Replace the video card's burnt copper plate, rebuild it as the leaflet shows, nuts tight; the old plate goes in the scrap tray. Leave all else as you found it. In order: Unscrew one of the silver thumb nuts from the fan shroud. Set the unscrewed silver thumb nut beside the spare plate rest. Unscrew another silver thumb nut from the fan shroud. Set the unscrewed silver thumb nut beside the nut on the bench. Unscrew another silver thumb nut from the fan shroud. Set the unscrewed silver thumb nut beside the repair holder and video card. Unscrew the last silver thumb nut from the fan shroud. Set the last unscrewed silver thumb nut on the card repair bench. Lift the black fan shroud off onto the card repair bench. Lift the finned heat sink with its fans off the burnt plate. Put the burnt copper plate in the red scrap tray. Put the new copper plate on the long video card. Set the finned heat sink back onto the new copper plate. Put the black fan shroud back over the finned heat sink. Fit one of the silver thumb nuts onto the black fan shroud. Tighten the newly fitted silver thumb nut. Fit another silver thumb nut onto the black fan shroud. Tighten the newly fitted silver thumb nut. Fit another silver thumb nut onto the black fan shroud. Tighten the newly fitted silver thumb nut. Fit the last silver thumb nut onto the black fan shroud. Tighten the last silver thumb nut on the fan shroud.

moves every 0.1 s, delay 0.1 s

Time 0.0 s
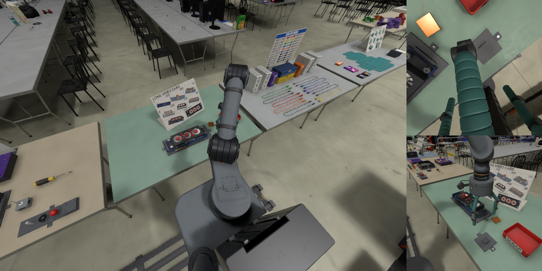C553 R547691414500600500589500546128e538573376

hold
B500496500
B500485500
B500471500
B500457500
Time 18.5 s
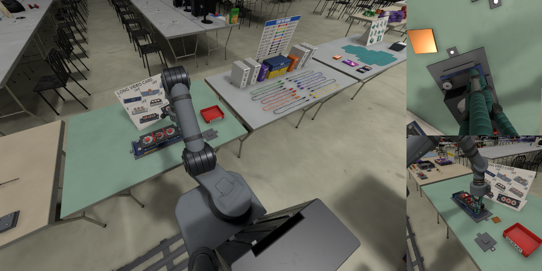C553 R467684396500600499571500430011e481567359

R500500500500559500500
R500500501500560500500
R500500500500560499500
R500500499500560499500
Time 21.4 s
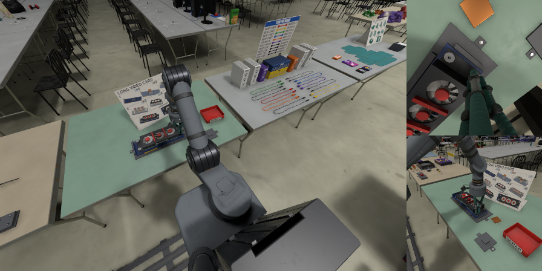C553 R466685396500600500588500547011e482567361

R501506502500439500500
R501506502500438500500
R501506503500438500500
R501506503500439500500
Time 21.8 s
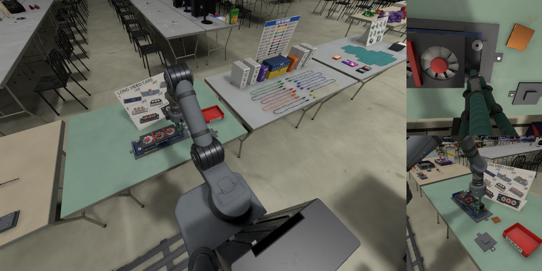C553 R466685396500600500518500598011e484566362

R501506502500439500500
R500506502500439500500
R500506502500438500500
R500506502500439500500
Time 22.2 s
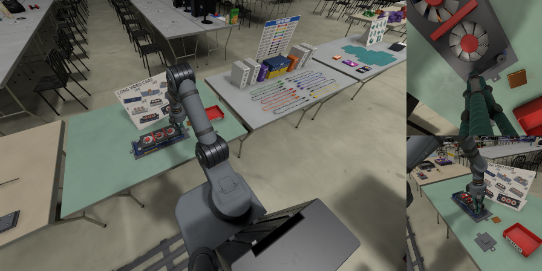C553 R466685396500600500434500575011e485567363

R500505502500443500500
R500501501500463500500
R500497501501489500500
R500496501501520500500
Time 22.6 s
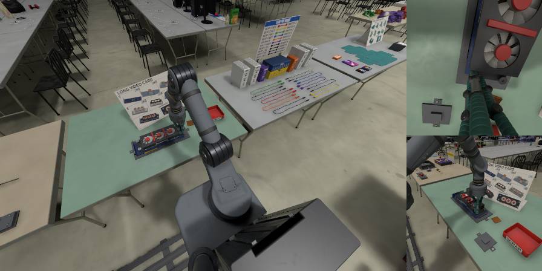C553 R467684396500600499401500511011e487567363

R500498500500544500500
R500500500500554500500
R500500500500556500500
R500500500500556500500
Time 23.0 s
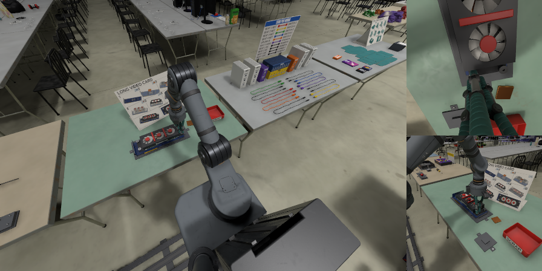C553 R467684396500600500419500558011e487566362

R500500500500556499500
R500500500500555499500
R499500500500555500500
R500500500500556500500
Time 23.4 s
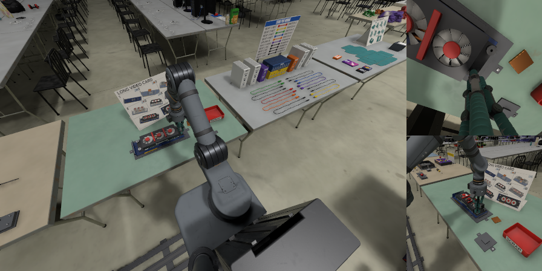C553 R467684396500600500489500599011e485566362

R500500500500556499500
R500500500500556499500
R500501500500556500500
R500500500500556500500
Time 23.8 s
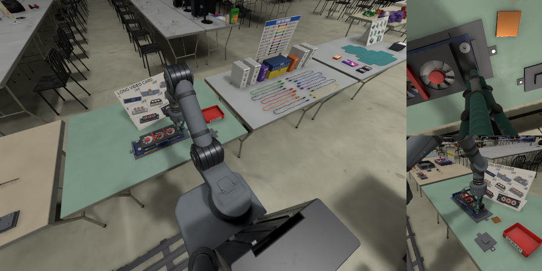C553 R467683396500600500567500575011e484566361

R500500500500556499500
R500500500500555499500
R500500499500556500500
R500500499500556500500
